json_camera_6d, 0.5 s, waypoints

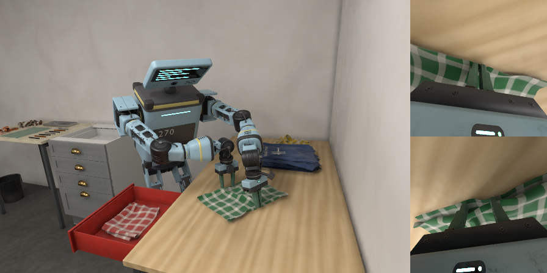R 114 245 1287, 7 97 23, 89 -16 42, 50. L 232 295 1110, 18 98 12, -79 22 -57, 6. Base. Camera 1448, -5 -96 -29
{"right": {"position": [0.114, 0.245, 1.287], "rotation": [-0.441, -0.176, 0.880, 0.895, -0.165, 0.415], "gripper": 0.050}, "left": {"position": [0.232, 0.295, 1.110], "rotation": [0.581, -0.010, -0.814, -0.793, 0.215, -0.569], "gripper": 0.006}, "base": [0.000, 0.000, 0.000]}

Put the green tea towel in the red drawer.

{"right": {"position": [0.117, 0.241, 1.289], "rotation": [-0.410, -0.013, 0.912, 0.901, -0.163, 0.403], "gripper": 0.050}, "left": {"position": [0.232, 0.299, 1.112], "rotation": [0.580, -0.005, -0.814, -0.795, 0.216, -0.568], "gripper": 0.004}, "base": [0.000, 0.000, 0.000]}
